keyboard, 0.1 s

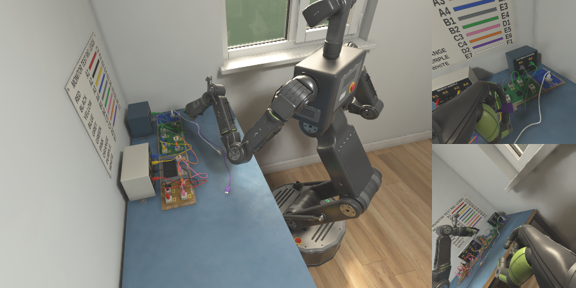R 280 768 1234, -68 9 -72, -73 1 69, 9, tips 18 30 106, 18 64 108, 7 44 74, -10 40 66, -21 39 60. L -173 741 1105, -10 92 38, 99 4 16, 6, tips 18 -32 107, 24 -61 109, 6 -45 62, -10 -43 56, -22 -42 51. Base. Camera 898, -6 65 76, 100 9 0

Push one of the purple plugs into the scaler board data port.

L> a9 f4 k3 e4 j4 x6
